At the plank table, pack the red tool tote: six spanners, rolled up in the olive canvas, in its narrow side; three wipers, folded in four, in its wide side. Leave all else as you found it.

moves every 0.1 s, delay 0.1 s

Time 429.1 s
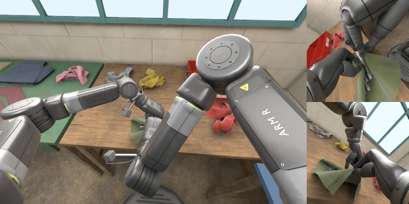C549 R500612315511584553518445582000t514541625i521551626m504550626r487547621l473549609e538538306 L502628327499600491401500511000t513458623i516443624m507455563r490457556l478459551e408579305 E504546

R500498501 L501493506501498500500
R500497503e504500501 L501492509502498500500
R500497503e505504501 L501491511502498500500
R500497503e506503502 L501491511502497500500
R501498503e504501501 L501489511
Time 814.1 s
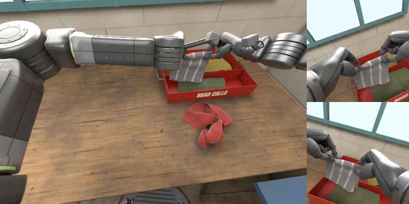C553 R553573362451580533494459591000t517540623i516555624m507545563r490543556l478542551e623526262 L529571360538583540506541409000t512459624i516445626m507455562r490457556l478458551e432538313 E504546

hold
hold
hold
hold
hold
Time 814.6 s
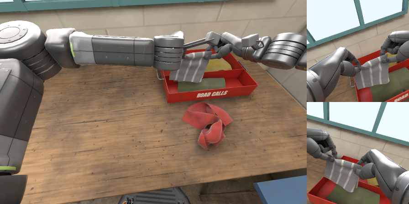C553 R553573362451580533494459591000t517540623i516555624m507545563r490543556l478542551e623526262 L529571360538583540506541409000t512459624i516445626m507455562r490457556l478458551e432538313 E504546

hold
R499500499 L499501499499500500500
R499502499499500500500 L499503499
R499505499498500500500e499502503 L499506500498500500500
R499507500498500499500e500504503 L498509501498500500500
R499509502498500499500e499505505 L498512502498500499500
R498510503498500500500e497503507 L498514503498500499500
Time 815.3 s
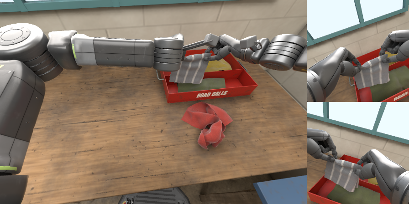C553 R553575362451581531494461592000t517540623i516555624m507545563r490543556l478542551e623527263 L529574361538584538506539408000t512459624i516445626m507455562r490457556l478458551e433540313 E504546

R498510505498500500500e496505509 L498513505497500500500
R498509507498500500500e495504510 L498511507
R498509510498500500500e495506511 L498510509498500500500
R498508512e494506512 L497509511
R497508513499500500500e494507512 L497508513
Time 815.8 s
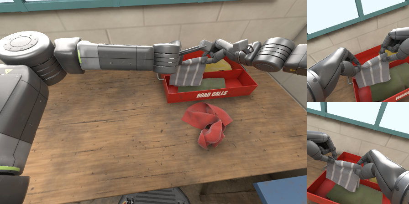C553 R553581365451582528494465593000t517540623i516555624m507545563r490543556l478542551e621530267 L528581364538586535506535406000t512459624i516445626m507455562r490457556l478458551e432544314 E504546

R497507514e492507514 L497508514499500499500
R497506515499500499500e492507514 L497507515
R497507515e491509513 L497508516499500500500
R497507515e492510513 L497507515
R497509514499500500500e492512513 L497509514499500500500
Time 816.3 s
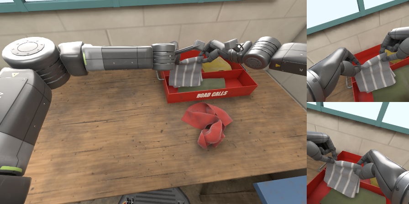C553 R552586373451583526494467594000t517540623i516555624m507545563r490543556l478542551e617534274 L527586372539586533507533406000t512459624i516445626m507455562r490457556l478458551e433547314 E504546

R497510514e492514513 L497510514499500500500
R497510513498500500500 L497510513498500499500
R497512513 L497512513
R497511513498501500500 L497511513498500500500
R497512512498501500500 L497512512498500500500
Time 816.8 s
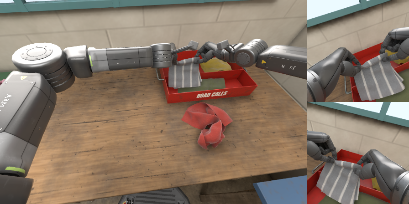C553 R551592381451584524494469595000t517540623i516555624m507545563r490543556l478542551e613539280 L526592380539587530507530405000t512459624i516445626m507455562r490457556l478458551e435550314 E504546

R497511512498500500500 L497511512498500500500
R498512512498500499500 L497511513498499500500
R498512512498500499500 L498511513498499501500
R497511513498500500500 L498512512498499502500
R497511512498500500500 L497511512498500502500
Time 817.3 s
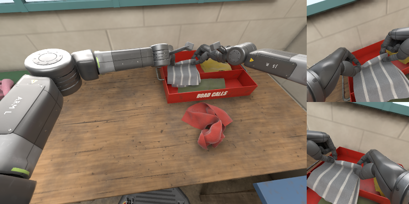C553 R550599388452585521494473596000t517540623i516555624m507545563r490543556l478542551e609547286 L526599387538588527507526404000t512459624i516445626m507455562r490457556l478458551e438554314 E504546

R497510511498500500500 L497510511498500502500
R498508509 L498508509498499502500
R499506506499501499500 L498506506
R499503504499501499500 L499503503499500501500
L499501501
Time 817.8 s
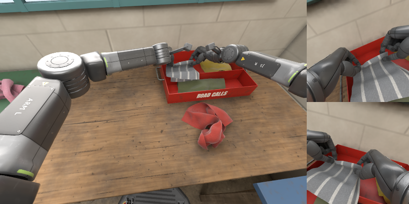C553 R550605393452586518494476597000t517540623i516555624m507545563r490543556l478542551e603554290 L525604392535591524507523403000t512459624i516445626m507455562r490457556l478458551e443556314 E504546

hold
hold
hold
hold
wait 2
R498499499500499500500
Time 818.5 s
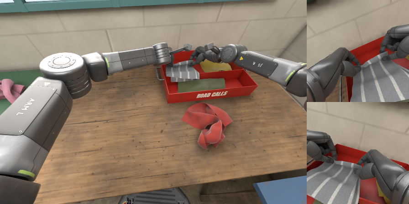C553 R550605394452586517494477597000t517540623i516555624m507545563r490543556l478542551e602554290 L525605393534591523506522403000t512459624i516445626m507455562r490457556l478458551e444556314 E504546

hold
Re497494502
Le501497500
R499497499e496489503
Re497492501
